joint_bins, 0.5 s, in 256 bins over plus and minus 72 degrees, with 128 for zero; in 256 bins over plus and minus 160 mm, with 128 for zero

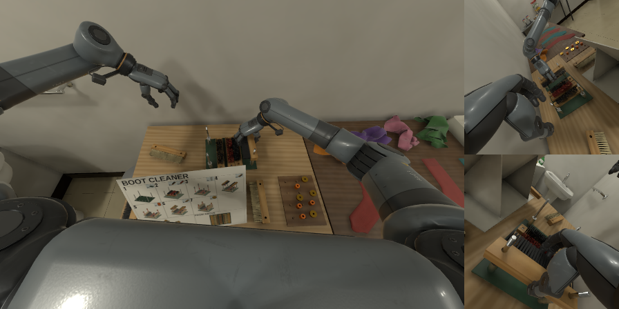R joints 49 34 -59 77 93 -61 -64, 558 -38 109, 1 1 -100, -17 98 1, 59, tips 16 6 124, 27 82 125, 6 82 124, -14 43 56. L joints 57 84 -66 84 -48 66 102, 543 281 340, 0 0 -100, -18 98 0, 44, tips 17 -16 123, 26 -77 125, 6 -77 124, -13 -40 66. Torso joints 784. Base. Head 4 60. Camera 117 5 741, 50 3 -87, 7 -100 0

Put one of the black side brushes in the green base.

127 124 127 121 128 130 123 118 128 128 128 128 128 128 128 128 128 128 128 128 128 128 128 128 128 128 128 117 128 128 128 128 128 128 128 128 128 128 128 128 128 128 128 128 128 128
